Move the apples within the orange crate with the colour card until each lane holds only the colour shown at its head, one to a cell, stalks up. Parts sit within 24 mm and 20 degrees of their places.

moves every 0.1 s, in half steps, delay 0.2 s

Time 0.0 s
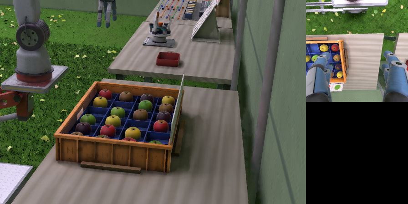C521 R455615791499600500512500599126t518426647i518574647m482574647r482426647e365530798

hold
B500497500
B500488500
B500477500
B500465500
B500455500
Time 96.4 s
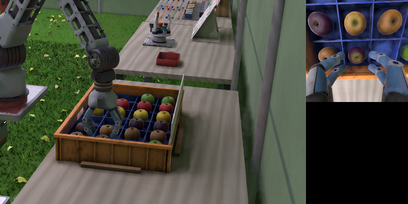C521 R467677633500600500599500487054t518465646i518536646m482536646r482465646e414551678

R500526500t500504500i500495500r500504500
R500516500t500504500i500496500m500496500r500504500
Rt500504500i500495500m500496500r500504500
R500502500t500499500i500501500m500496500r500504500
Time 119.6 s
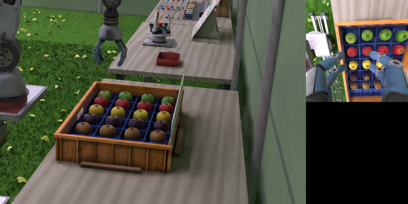C521 R465643732500600500599500487061t519461646i518539646m482539646r482461646e385532721

hold
hold
hold
hold
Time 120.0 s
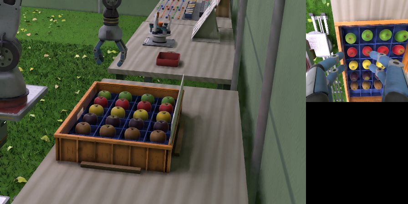C521 R465643732500600500599500487061t519461646i518539646m482539646r482461646e385532721

hold
hold
hold
hold
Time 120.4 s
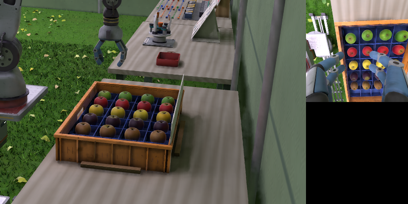C521 R465643732500600500599500487061t519461646i518539646m482539646r482461646e385532721

done
